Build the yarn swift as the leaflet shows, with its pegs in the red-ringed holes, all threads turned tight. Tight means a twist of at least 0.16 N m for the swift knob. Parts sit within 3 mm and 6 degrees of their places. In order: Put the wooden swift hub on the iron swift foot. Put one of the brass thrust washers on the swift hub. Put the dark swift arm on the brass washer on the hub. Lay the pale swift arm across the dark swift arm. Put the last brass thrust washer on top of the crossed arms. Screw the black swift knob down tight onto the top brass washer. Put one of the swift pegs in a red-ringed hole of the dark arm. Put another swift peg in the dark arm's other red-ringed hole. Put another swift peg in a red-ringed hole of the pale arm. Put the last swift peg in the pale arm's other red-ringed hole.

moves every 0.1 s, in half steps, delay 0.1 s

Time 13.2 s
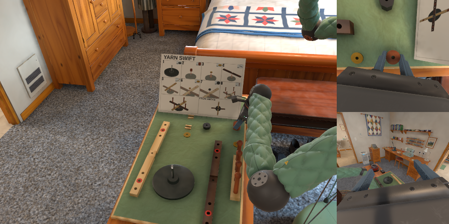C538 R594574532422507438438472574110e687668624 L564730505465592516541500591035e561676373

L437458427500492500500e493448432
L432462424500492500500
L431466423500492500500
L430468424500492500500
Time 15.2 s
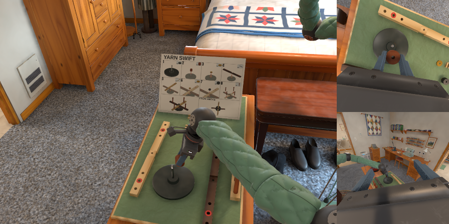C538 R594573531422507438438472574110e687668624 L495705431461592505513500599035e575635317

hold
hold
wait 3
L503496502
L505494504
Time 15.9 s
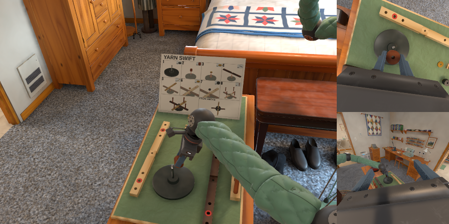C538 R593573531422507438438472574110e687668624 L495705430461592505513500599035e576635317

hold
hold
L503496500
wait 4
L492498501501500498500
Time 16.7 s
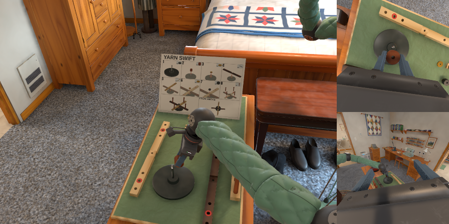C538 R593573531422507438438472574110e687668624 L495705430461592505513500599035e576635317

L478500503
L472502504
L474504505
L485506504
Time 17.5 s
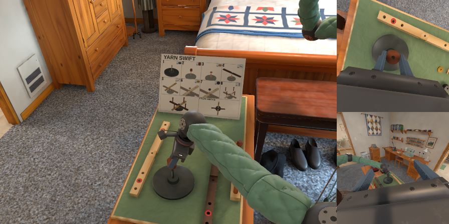C538 R594573531422507438438472574110e687668624 L488708431462592505513500599035e573637320

hold
hold
L503500500500500503500
L504504501501500506500
L506504499
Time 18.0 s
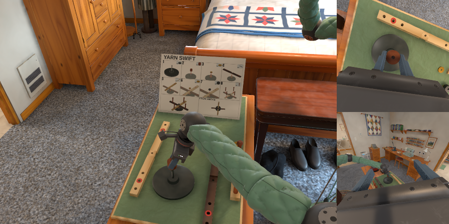C538 R593574532422507438438472574110e687668624 L488709431461592506513500599035e574638320

L506506499500500503500
L504512501500500503500
L504518501
L503522500500500497500
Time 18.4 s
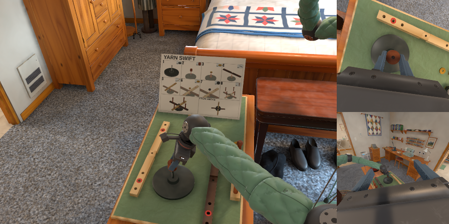C538 R594573531422507438438472574110e687668624 L488711431458591506513499599035e574638320

L503528500499500494500
L503532500499500494500
L502532501
L502532501500500497500
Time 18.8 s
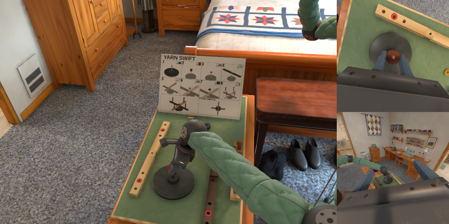C538 R593574531422507438438472574110e687668624 L488718431461592506513499599035e574641321

L503530500e488514519
L503522500
L504514501
L504506501
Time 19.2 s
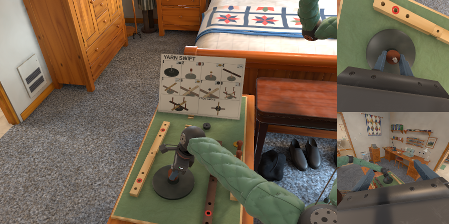C538 R593574531422507438438472574110e687668624 L488725431462592506513499599035e573643322

hold
hold
hold
L502496501
hold
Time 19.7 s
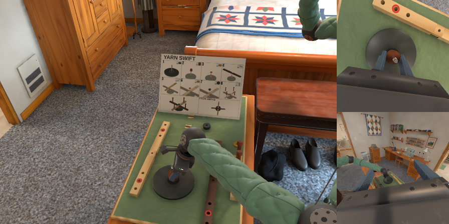C538 R594573531422507438438472574110e687668624 L488726431462592506513499599035e573643323

hold
hold
L504496501500500500516
hold
hold
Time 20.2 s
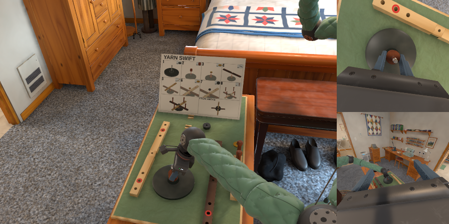C538 R593573531422507438438472574110e687668624 L488726431462592506513499599035e573643323

hold
hold
hold
L503480500
L503460500
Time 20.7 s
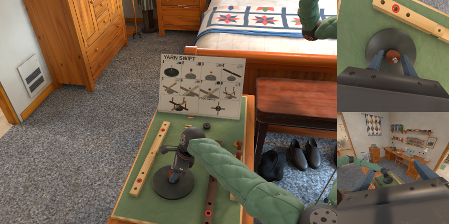C538 R593574531422507438438472574110e687668624 L488726431462593506513499599051e573643323

L502434501
L504412505499502502500
L509408527499504502500
L515420554500508500496
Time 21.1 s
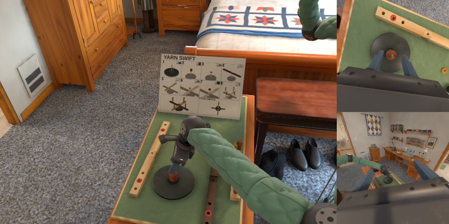C538 R594573531422507438438472574110e687668624 L488711432462592506514500599051e573639321

L520456580500510500500
L525492597500510500500e458530569
L529518605500508500500e458536576
L528528602500508500500
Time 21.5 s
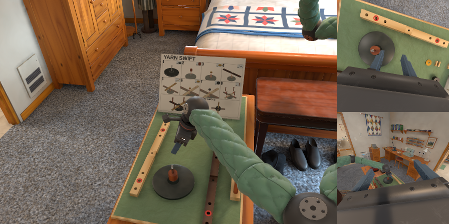C538 R593574532422507438438472574110e687668624 L492704450463592509521500598047e568641329

L528536599500510500500
L527540593500510500500
L529542595500510500500
L526544595500510500500
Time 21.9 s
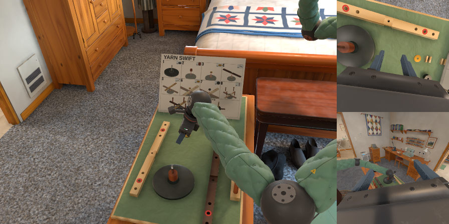C538 R593574531422507438438472574110e687668624 L497713471464593511528500596047e561650344

L528546596502510501500
L526546592502508501500e482542587
L522542580500508500500e485534579
L519534564500506500500e489530567
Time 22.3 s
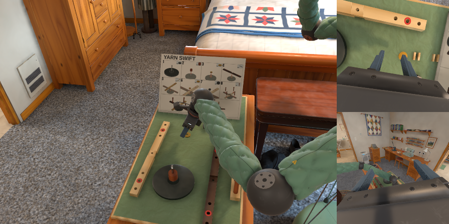C538 R593574532422507438438472574110e687668624 L502724491465593514534499594047e557659360

L516526542500504500500
L511518526500504500500
L506508512
L504504505
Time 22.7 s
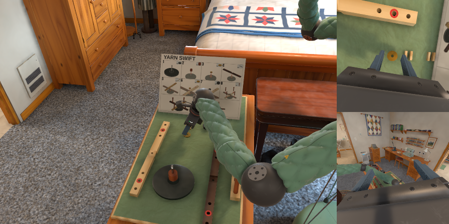C538 R594574532422507438438472574110e686668624 L505730500465593514538500593047e555663369

hold
hold
hold
R503498500
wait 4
L501498498
hold
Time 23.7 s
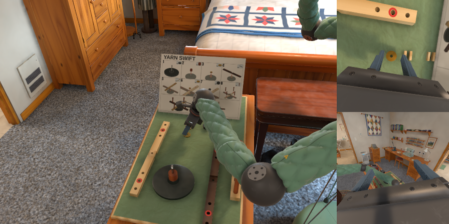C538 R594574532422507438438472574110e686668624 L505730500465593515538499593047e555664370

hold
hold
L501506498500500503500
L500518500
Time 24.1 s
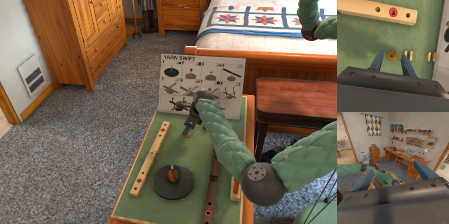C538 R593574532422507438438472574110e686668624 L504731500465593515538500593047e555664370

L500524500
L500520500500502500500
L500514500
L500506500
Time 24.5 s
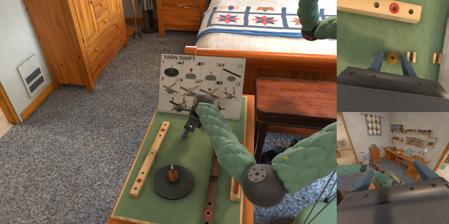C538 R593574532422507438438472574110e686668624 L504736500464592515538500592047e556666370

L503502500
L503500500499500502481
hold
L503500500500500500500
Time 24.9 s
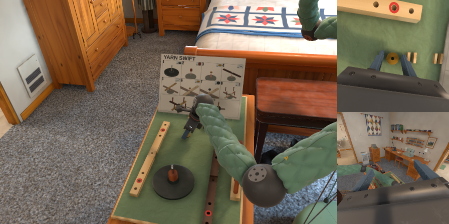C538 R594574532422507438438472574110e686668624 L504736500464592515538500592040e556666371

hold
hold
hold
L500486487500498500490
L498470473500496500500
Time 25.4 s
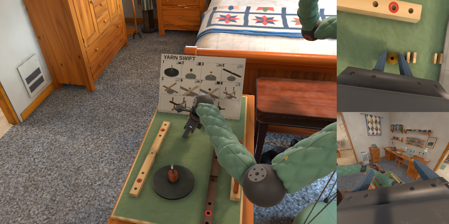C538 R594574532422507438438472574110e686668624 L504736500464592515538500592033e556666371

L493452450500494500500
L491446426500490500500
L488444406502488501500
L486450399500490500500e513460430
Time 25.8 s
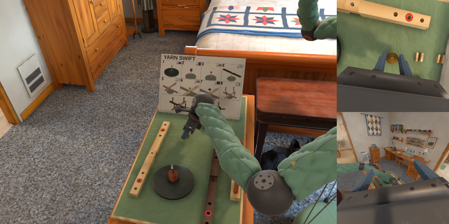C538 R593574532422507438438472574110e686668624 L502727487463592513533500595033e557662361

L483454397500490500500e516458429
L484456398500490500500e519462432
L486458396500488500500e522464434
L484458395500488500500e525460434
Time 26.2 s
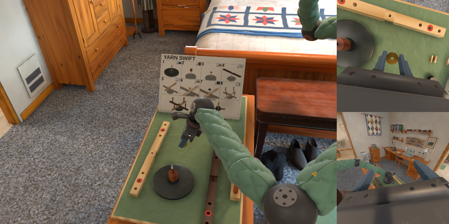C538 R593574531422507438438472574110e687668624 L498718465462592510525500597033e562652343

L484458395500488500500
L486460396500490500500
L489468409500492500500
L490474420498492499500
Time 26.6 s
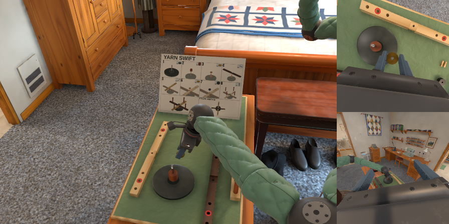C538 R593574531422507438438472574110e687668624 L495710442461592508518499598033e570642326

L492482441497494500500
L497492465499496502500
L499498482
L500500493500498500500
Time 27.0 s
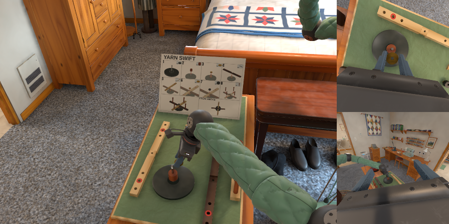C538 R593574531422507438438472574110e687668624 L493707431461592505513500599033e575637318

L502500497
hold
hold
hold
hold
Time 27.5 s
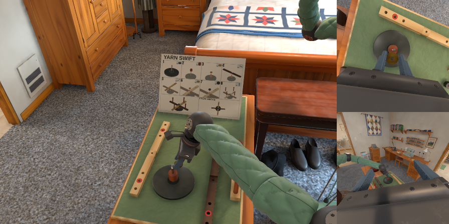C538 R593574531422507438438472574110e687668624 L493708430461592505513500599033e575636317

hold
L503496502
hold
L503494502
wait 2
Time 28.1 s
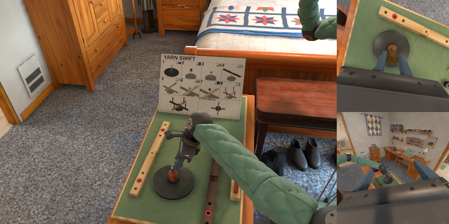C538 R593574531422507438438472574110e687668624 L493708430461592505513500599033e575636318

hold
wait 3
L490498503
L479500504
L476502505
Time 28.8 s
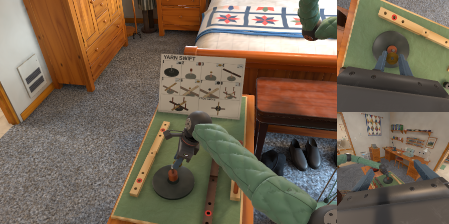C538 R594574531422507438438472574110e687668624 L491708431461592505513500599033e575637318

L478504503500500500500
L485506504
L495506504
L500506500
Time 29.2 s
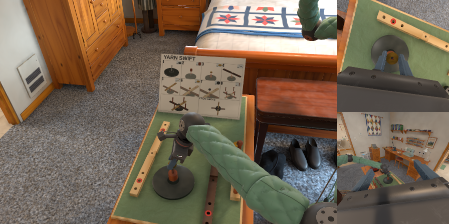C538 R593574531422507438438472574110e687668624 L487710431461592505513500599033e573639321

L503506500
hold
L503500500
L503498500
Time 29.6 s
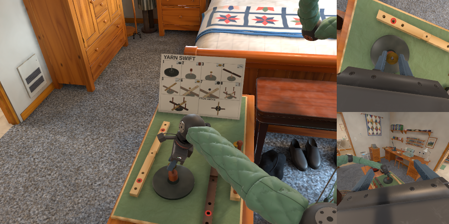C538 R593574531422507438438472574110e687668624 L487712431461592505513500599033e573639321

hold
hold
L504498501500500507500
L504500501502500514500
L504502501502500517500
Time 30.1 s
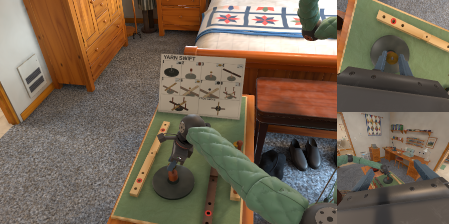C538 R593574531422507438438472574110e687668624 L487712431459591505513500599033e573640321

L506504499504500515500e500506503
L504512501501500508500
L504520501
L502526501497500490500
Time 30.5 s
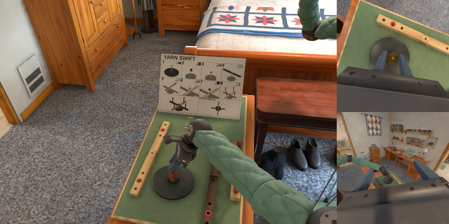C538 R594574531422507438438472574110e687668624 L487714431450587506513500599033e575640319

L502530501497500480500
L502522501498500483500
L503514500500500490500
L503504500501500496500
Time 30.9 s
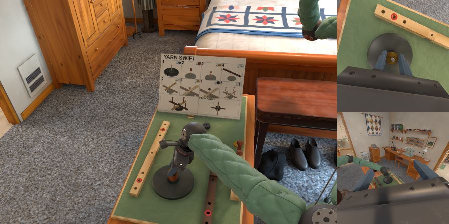C538 R593574532422507438438472574110e687668624 L487721431459591505513500599033e573642322

hold
hold
hold
L502500501498500499513
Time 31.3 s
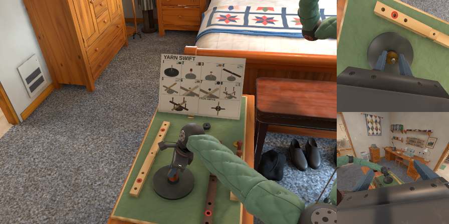C538 R594574531422507438438472574110e687668624 L487721431461592505513500599033e573642322

hold
L503500500500500500500
hold
L504494501
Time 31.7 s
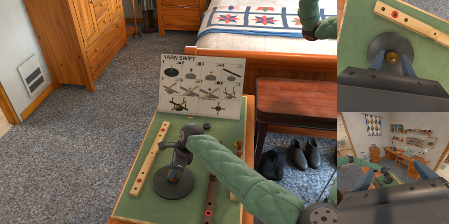C538 R593574531422507438438472574110e687668624 L487722431462592505513500599046e573643323

hold
hold
hold
L502496501
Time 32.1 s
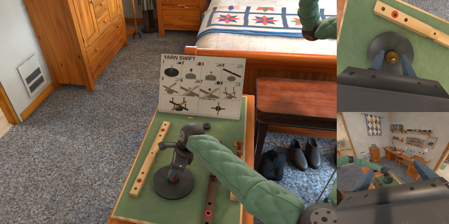C538 R594574531422507438438472574110e687668624 L487722431461592505513500599046e573643323

L502494501
L502482501
L507468500500496500500
L526458502502474494500
L550460507504450491500e487502518
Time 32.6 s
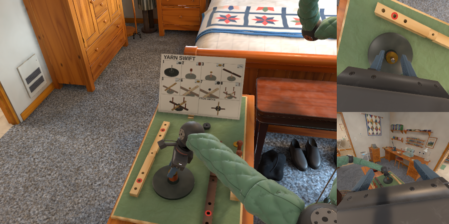C538 R593574531422507438438472574110e687668624 L487719431462592505512500599046e573642322

L573484513504432488500e485512524
L590508513502420487500
L596524515500414490500
L596530515496412495500
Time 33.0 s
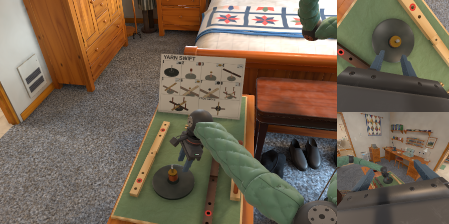C538 R594574532422507438438472574110e687668624 L501715433470595491465498594046e571643325

L595532514494414498500
L590532513493418500500
L577528511493432502500
L558524509492446504500e492538537
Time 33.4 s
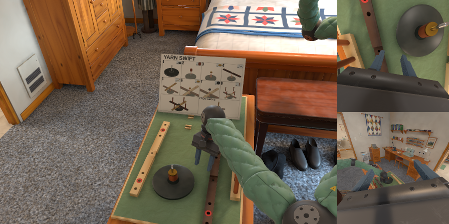C538 R593574532422507438438472574110e687668624 L521723436484595473416501554046e570653332

L538518503492462504500
L525514504496476502500
L514508501499486502500
L507504500499492502500
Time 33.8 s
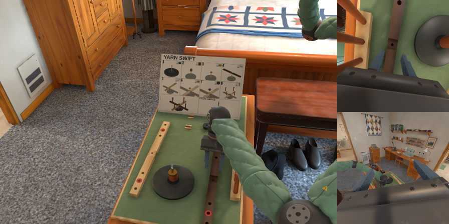C538 R593574531422507438438472574110e687668624 L530727438491593465403500526046e569659336

hold
hold
hold
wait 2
L503510500
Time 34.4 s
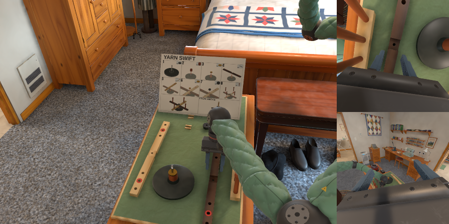C538 R593574531422507438438472574110e687668624 L530728438491593465403500523046e569660337

L503522500
L502526497
L502524497
L502518497
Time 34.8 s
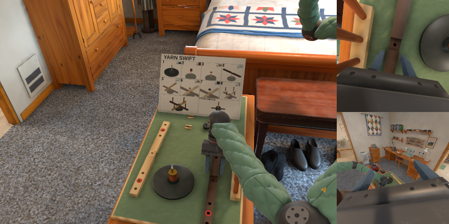C538 R593574531422507438438472574110e687668624 L530733437492593464403500523046e570661337

L503508500
L502502501
L502498501
L503496500500500500469
